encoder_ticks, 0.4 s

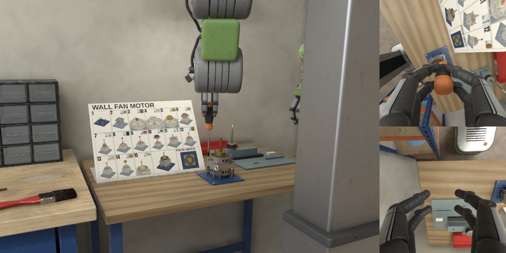R joints 29 -15 89 36 55 -142 -63, 457 -403 206, 0 0 -100, 0 100 0, 48, tips 19 -32 146, 18 32 147, -18 32 147, -18 -32 147. L joints -26 22 69 16 129 136 -48, 561 -38 243, 0 0 -100, 92 -40 0, 7, tips 19 12 146, 18 -11 146, -18 -10 146, -18 12 146. Torso joints 827. Base. Camera -519 538 423, 89 -41 -19, -42 -91 1
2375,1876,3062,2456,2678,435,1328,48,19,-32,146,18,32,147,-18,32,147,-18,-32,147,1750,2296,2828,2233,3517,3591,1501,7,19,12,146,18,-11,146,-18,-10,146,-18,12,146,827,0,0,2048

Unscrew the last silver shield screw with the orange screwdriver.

2375,1876,3070,2451,2683,429,1333,48,19,-32,146,18,32,147,-18,31,147,-18,-32,147,1753,2302,2853,2190,3536,3569,930,0,18,3,142,20,6,138,-16,7,138,-16,-9,136,824,0,0,2048
